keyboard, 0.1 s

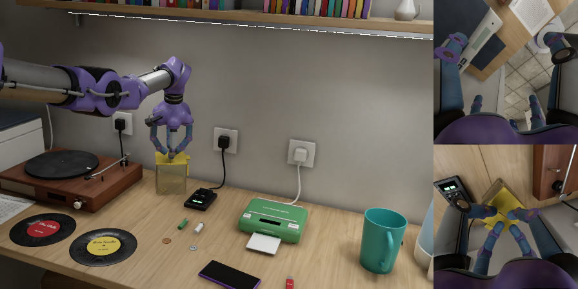R -132 500 1281, -7 98 18, -18 -19 97, 43, tips 0 -38 173, 19 -1 178, 0 25 171, -18 -1 178. L -858 278 1135, 0 100 0, 94 0 -35, 195, tips 0 110 179, 110 0 179, 0 -110 179, -110 0 179. Camera 647, 2 35 94, 100 -4 0

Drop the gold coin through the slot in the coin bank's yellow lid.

R> a2 r5 s7 x1 index 1 1 0
